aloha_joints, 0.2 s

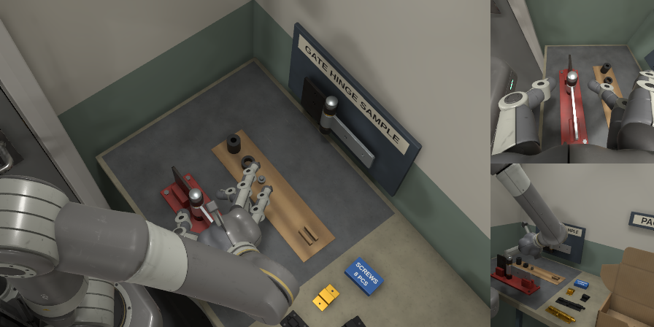R joints 33 -1 -7 140 16 98 -87, 343 24 168, 13 82 -56, 99 -13 2, 59, tips 0 -42 176, 30 119 162, 0 40 178, -30 125 157. Torso joints 620. Camera 157 -364 1227, 26 35 -90, 79 -61 -1
[0.574, -0.015, -0.114, 2.441, 0.281, 1.716, -1.518, 0.39, 0.000, -0.042, 0.176, 0.030, 0.119, 0.162, 0.000, 0.040, 0.178, -0.030, 0.125, 0.157, 0.620]

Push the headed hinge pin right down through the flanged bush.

[0.600, -0.032, -0.145, 2.375, 0.176, 1.838, -1.541, 0.39, 0.000, -0.043, 0.176, 0.030, 0.122, 0.159, 0.000, 0.040, 0.177, -0.030, 0.125, 0.157, 0.620]
